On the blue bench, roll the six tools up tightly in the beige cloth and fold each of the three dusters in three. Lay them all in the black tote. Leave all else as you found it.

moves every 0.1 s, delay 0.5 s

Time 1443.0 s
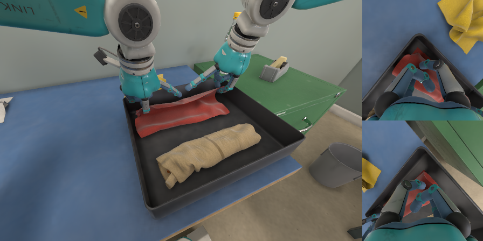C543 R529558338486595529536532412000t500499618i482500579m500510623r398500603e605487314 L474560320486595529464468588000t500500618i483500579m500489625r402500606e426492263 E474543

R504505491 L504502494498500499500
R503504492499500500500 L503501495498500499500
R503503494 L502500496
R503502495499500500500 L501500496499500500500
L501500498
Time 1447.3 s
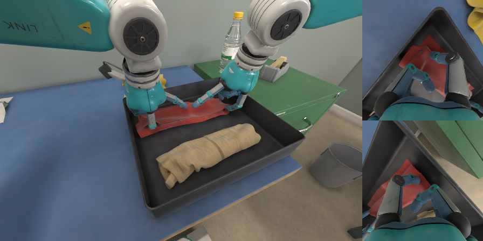C543 R533564330488596524536527411025t500481620i482500579m500519623r398500603e607490312 L478564313488596524464474589034t500528623i483500579m500480623r402500606e426494262 E474543

R501498497t500495503 L501498497
R503497494t500495503 L503498493
R504495492 L504498490
R504493491 L506497488
R503490493 L506493489
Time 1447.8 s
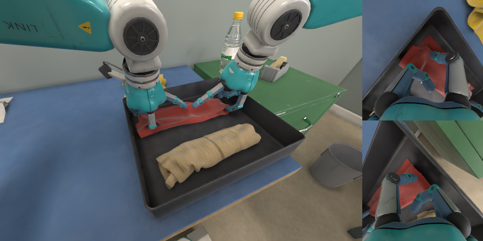C543 R533564330488596524536527411030t500477620i482500579m500520623r398500603e607490312 L478564313488596524464474589034t500528623i483500579m500480623r402500606e426494262 E474543

R501488495 L505489491
R500486498 L503487494
R500486499 L503486496
R499487500 L502485498
R499487500 L500485499
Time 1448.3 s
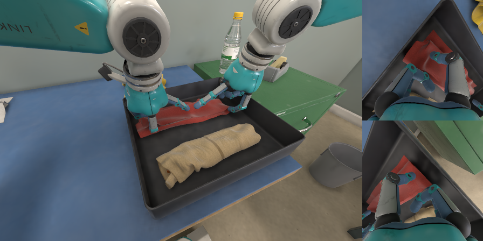C543 R534562326488596524536527411035t500472623i482500579m500520623r398500603e609488312 L480562308488596524464474589034t500528623i483500579m500480623r402500606e425494262 E474543

R499486501 L499485500
R499486501 L499485501
R499486501 L499485501
R499487501 L499485500
R499488501 L500486500
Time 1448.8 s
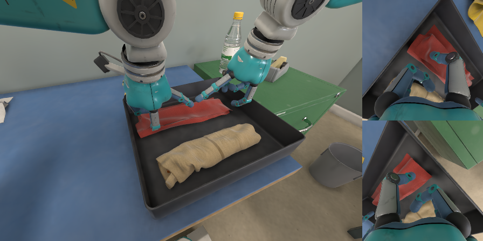C543 R534556326488596524536527411035t500472623i482500579m500520623r398500603e609485312 L481556307488596524464474589034t500528623i483500579m500480623r402500606e424491263 E474543

R499489501 L500488500
R499491501 L500490500
R499493500 L500493500
L500496500
hold
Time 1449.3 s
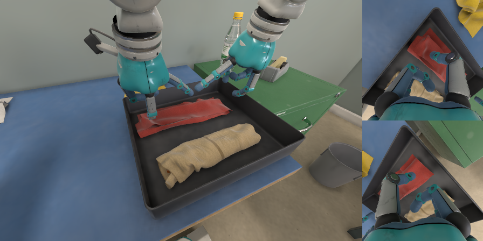C543 R533549327488596524536527411035t500472623i482500579m500520623r398500603e609481313 L481548307489596524464474589034t500528623i483500579m500480623r402500606e423486264 E474543

L500498499
hold
Li501500505m500496499
Li503500507
Li503500507m500495500
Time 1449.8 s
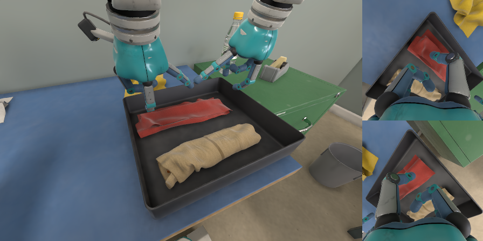C543 R532546327488596524536527411035t500472623i482500579m500520623r398500603e609480313 L481545308488596524464474589034t500528623i483500579m500480623r402500606e422485264 E474543

Li503500507m500494501
Li504500507m500493501
Li504500507
Li504500507
Li504500507
Li505500507
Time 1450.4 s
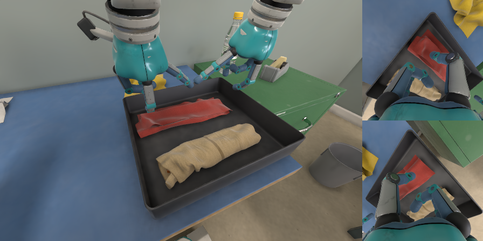C543 R532546327488596524536527411035t500472623i482500579m500520623r398500603e609480313 L481545307488596524464474589039t500528623i486500586m500476623r402500606e422485264 E474543

Li505500507
Li505500506
Li506500506
Li506500506
Ri502500505m500504499 Li506500506
